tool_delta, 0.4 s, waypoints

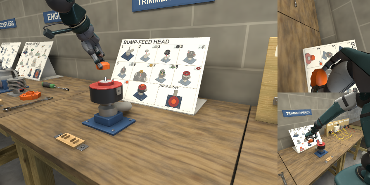R -136 81 644, 40 91 -1, 3 -1 100, 27, tips 15 17 124, 15 74 125, 6 45 63. Base. Camera 263, -1 29 96, 100 2 0

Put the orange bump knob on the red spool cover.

R474410508507500514485t501521496i502480495m500500500 B500500500
